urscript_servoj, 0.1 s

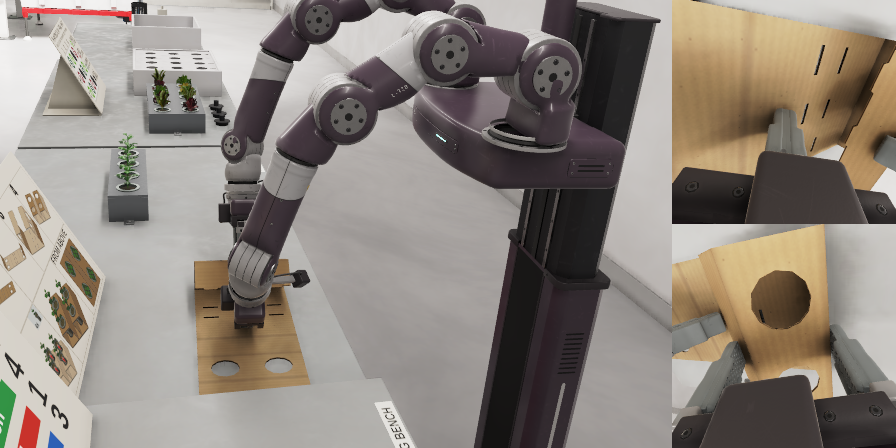R joints -7 60 40 60 49 25 -39, 470 -64 69, 0 32 -95, 1 -95 -32, 87. L joints 1 81 31 49 64 40 -59, 473 64 16, -1 -58 -82, -1 -82 58, 0. Torso joints 884. Base. Camera 571 1201 704, -20 -90 -39, -98 19 7
servoj([-0.1282, 1.0524, 0.6955, 1.0486, 0.8512, 0.4400, -0.6732]) # right
rq_move(18) # right
servoj([0.0090, 1.4053, 0.5456, 0.8501, 1.1139, 0.6969, -1.0251]) # left
rq_move(255) # left
set_torso([0.884])
set_base([0.000, 0.000, 0.0000])

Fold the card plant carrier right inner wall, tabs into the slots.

servoj([-0.1646, 1.0814, 0.6587, 1.0493, 0.8157, 0.4330, -0.6015]) # right
rq_move(29) # right
servoj([0.0023, 1.4261, 0.5380, 0.8388, 1.1102, 0.6917, -1.0159]) # left
